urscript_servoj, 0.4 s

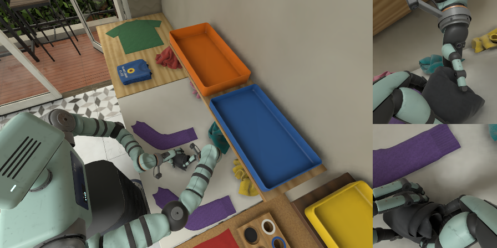R joints 85 21 -73 45 138 -105 53, 518 -25 814, -83 1 -56, 51 41 -76, 17, tips 13 25 104, 18 54 105, 4 55 105. L joints 40 19 -55 113 12 -109 128, 495 12 808, 44 -23 -87, -86 -39 -33, 71, tips 13 3 105, 18 -80 106, 3 -82 105. Torso joints 194. Base. Camera 403 -276 1696, 21 46 -86, 91 -40 1
servoj([1.4815, 0.3738, -1.2659, 0.7798, 2.4157, -1.8251, 0.9269]) # right
rq_move(200) # right
set_thumb([0.013, 0.025, 0.104]) # right
set_index([0.018, 0.054, 0.105]) # right
set_middle([0.004, 0.055, 0.105]) # right
servoj([0.6899, 0.3270, -0.9553, 1.9660, 0.2181, -1.9065, 2.2410]) # left
rq_move(30) # left
set_thumb([0.013, 0.003, 0.105]) # left
set_index([0.018, -0.080, 0.106]) # left
set_middle([0.003, -0.082, 0.105]) # left
set_torso([0.194])
set_base([0.000, 0.000, 0.0000])

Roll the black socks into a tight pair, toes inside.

rq_move(201) # right
set_index([0.018, 0.053, 0.105]) # right
servoj([0.6898, 0.3304, -0.9618, 1.9616, 0.2063, -1.8990, 2.2437]) # left
rq_move(75) # left
set_thumb([0.012, -0.006, 0.105]) # left
set_index([0.018, -0.075, 0.106]) # left
set_middle([0.003, -0.074, 0.105]) # left
set_base([0.000, 0.000, -0.0001])
